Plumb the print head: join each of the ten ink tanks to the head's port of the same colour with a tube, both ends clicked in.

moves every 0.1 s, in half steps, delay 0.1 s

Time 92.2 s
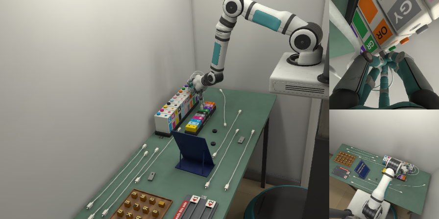C530 R521715686450553569466415540003t500496639i512498646m510510644r494509645l491499651e577585625

R496488509t500503498i477506483m486485487r512483486l532508478
Rt500493503i492502494m495498497r503497496l510503490
Rt500487506i504498500m501507502r496507502l491497497
Rt500487506i506498500m502509503r495510502l491498494
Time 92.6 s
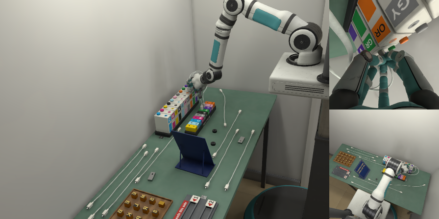C530 R520714686451555568465416542002t500494640i513496646m509507644r493506644l490496652e578583625

Rt500489505i506499500m502510504r495511504l491498494
Rt500496502m501509504r496508503l495499498
Ri501500501m501504502r499502501l498500501
R502498499m500499500r500499500
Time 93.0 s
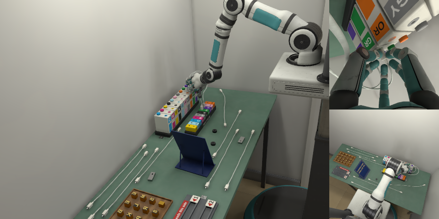C530 R520713687451554568465416542025t500481646i519494646m511518648r488517647l481494645e579583625

R509490491l501500501
R519480479t500498500i501500500m501499499r499500500l499499500
R529470463t500497500i502499500m501501499r499502500l498499500
R534466456
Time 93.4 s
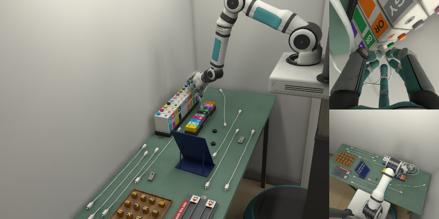C530 R523710684451554568465416542024t500480647i519494647m512516647r488516647l481494647e579580624

R523476470t500499500
R509492491
hold
hold
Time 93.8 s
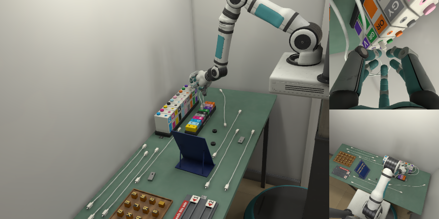C530 R526706679451554568465416542028t500478647i520493647m513517646r487518647l479493647e581574621

hold
hold
R515474490499496498500
R527450482496492496500
R538444477491484491500
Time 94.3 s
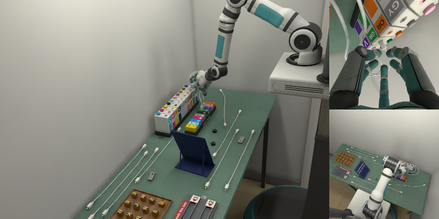C530 R527705678450555567464416541028t500478647i520493647m513517647r487518647l479493647e582572620

R542450472488476486500
R546462470487472484500
R547474469488472481500
R546482470490472480500
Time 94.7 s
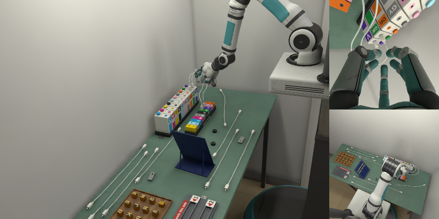C530 R536694671446564554450424541028t500478647i520493647m513518647r487518647l479493647e595557618

R541486470492472479500
R540490473494474479500
R540494473495474478500
R537494475497474477500
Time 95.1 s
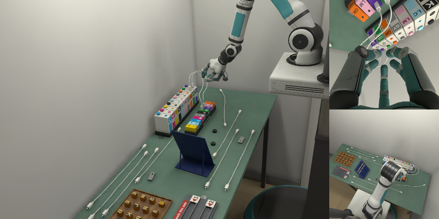C530 R544692665447575540433434534028t500478647i520493647m513518647r487518647l479493647e605549615

R535496476500474478500
R535498476502474477500
R536500473501476475500
R539500471499482471500
